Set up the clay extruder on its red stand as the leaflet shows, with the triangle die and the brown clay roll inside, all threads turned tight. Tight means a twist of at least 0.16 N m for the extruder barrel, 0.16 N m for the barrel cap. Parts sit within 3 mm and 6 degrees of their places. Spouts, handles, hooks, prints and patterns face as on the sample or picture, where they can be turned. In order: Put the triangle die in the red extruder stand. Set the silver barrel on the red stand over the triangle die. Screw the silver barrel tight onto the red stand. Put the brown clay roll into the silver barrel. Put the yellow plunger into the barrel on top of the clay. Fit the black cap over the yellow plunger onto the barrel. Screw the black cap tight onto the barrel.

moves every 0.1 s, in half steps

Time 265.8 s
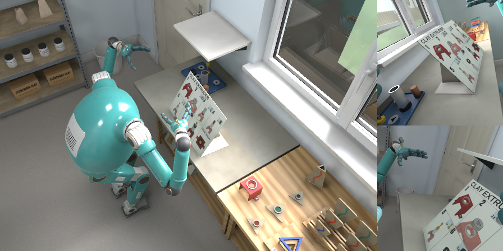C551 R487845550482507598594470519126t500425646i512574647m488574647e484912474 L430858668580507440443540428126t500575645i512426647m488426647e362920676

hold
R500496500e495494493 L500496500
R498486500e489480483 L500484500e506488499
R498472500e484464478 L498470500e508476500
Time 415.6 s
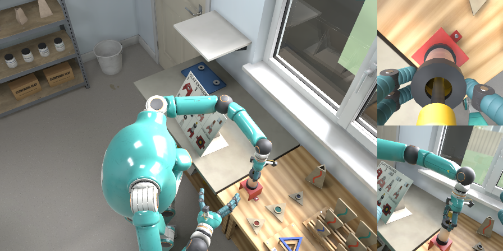C551 R532808408538507592589470466126t500425646i512574647m488574647e472867342 L585875470498600501464501407049t500533645i512467646m488467646e546814534

L494498498500606500500
L496498500499582502500
L496498500499558502500
L496498500500546500500
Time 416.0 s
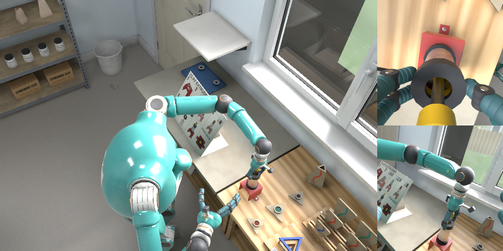C551 R532808408538507592589470466126t500425646i512574647m488574647e472867342 L584875470499600501420500441049t500533645i512467646m488467646e546815534

L496498500500542500500
L496498500500542500500
L496498500500542500500
L496498500500542500500
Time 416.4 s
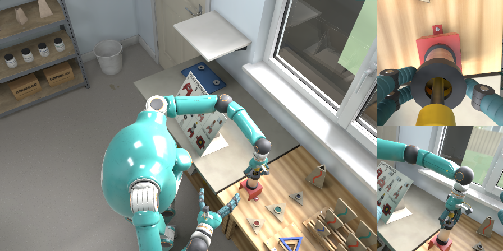C551 R532808408538507592589470466126t500425646i512574647m488574647e472867342 L584875470499600501406500465049t500533645i512467646m488467646e546815535

L497498501500542500500
L497498501500544500500
L497500501500542500500
L497500501502542501500
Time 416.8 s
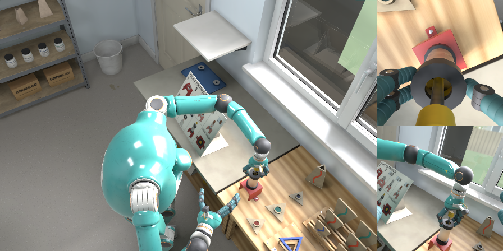C551 R532808408538507592589470466126t500425646i512574647m488574647e472867342 L584875470500600500400500500049t500533645i512467646m488467646e546815535

L497498501502542501500
L497498501500532500500
L497498501500520500500
L500500500500496500500
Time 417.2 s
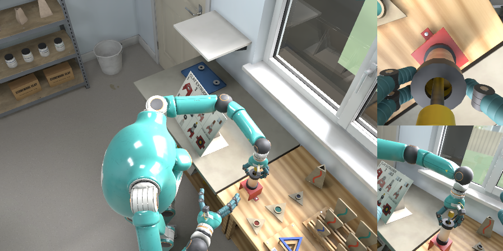C551 R532808408538507592589470466126t500425646i512574647m488574647e472867342 L584875470500600501402500518049t500533645i512467646m488467646e546815535

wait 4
Lt500480495i500516497m500516497
Lt500494499i500505499m500505499
Lt500501500i500499500m500499500
Lt500502500i500498500m500498500
Lt500503500i500497500m500497500
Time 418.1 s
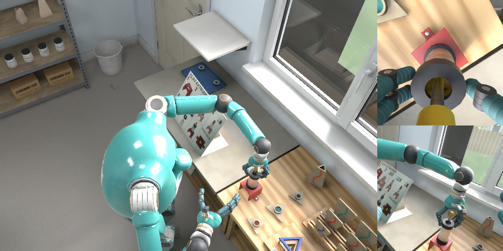C551 R532808408538507592589470466126t500425646i512574647m488574647e472867342 L584875470500600501401500514054t500535645i512465646m488464646e546815535

Lt500504500i500496500m500496500
Lt500505500i500495500m500496500
Li500497500m500498500
L500494500t500504500i500496500m500497500
L500472500t500511500i500489500m500489500
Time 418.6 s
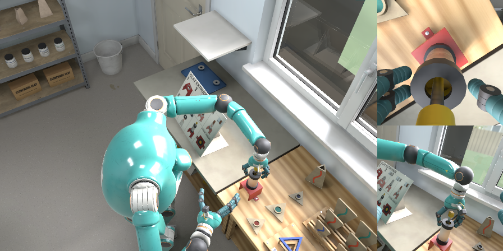C551 R532808408538507592589470466126t500425646i512574647m488574647e472867342 L584874470500600501401500514062t500540645i512461646m488461646e546814535

L500448500t500514500i500486500m500486500
L500436496501502498500
L498436488499504497500t500507500
L497438477494512489500
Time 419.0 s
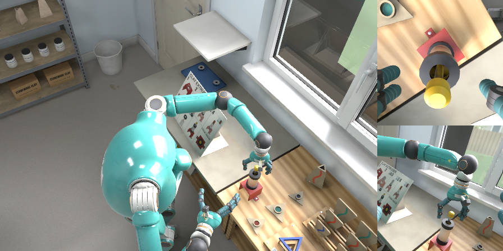C551 R532808408538507592589470466126t500425646i512574647m488574647e472867342 L584862469501600500401501516088t500553645i512448647m488448646e546808534

L492442473492516479500
L478446495488508473500
L467452525485496474500
L467464542485488478500
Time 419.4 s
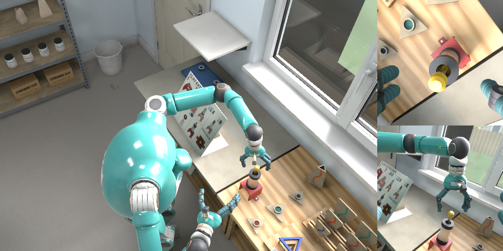C551 R532808408538507592589470466126t500425646i512574647m488574647e472867342 L581851467517598493404518521090t500554645i512447646m488447646e544802544

L473476538489488484500
L484490522494492493500
hold
L500500500500500500500
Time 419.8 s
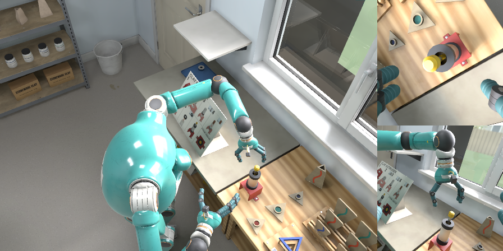C551 R532808408538507592589470466126t500425646i512574647m488574647e472867342 L577847474527596488405528512090t500554645i512447646m488447646e541801553

hold
hold
hold
L501500498
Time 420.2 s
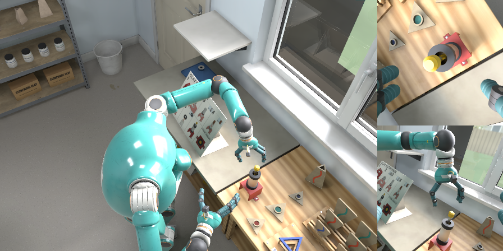C551 R532808408538507592589470466126t500425646i512574647m488574647e472867342 L577847474527595488405528513090t500554645i512447646m488447646e541801553

hold
hold
hold
hold
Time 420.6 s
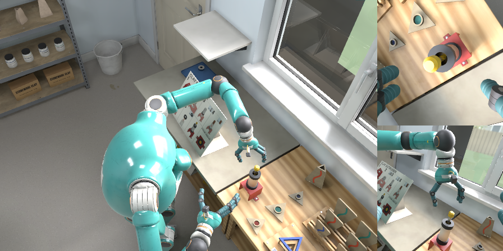C551 R532808408538507592589470466126t500425646i512574647m488574647e472867342 L577847474527596488405528513090t500554645i512447646m488447646e541801553

hold
hold
hold
hold
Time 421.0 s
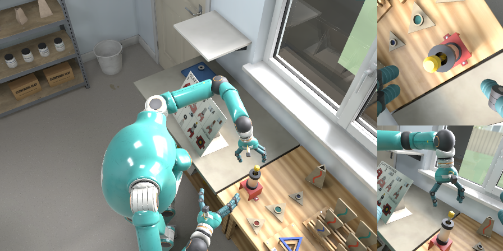C551 R532808408538507592589470466126t500425646i512574647m488574647e472867342 L577847474527596488405528513090t500554645i512447646m488447646e541801553

done
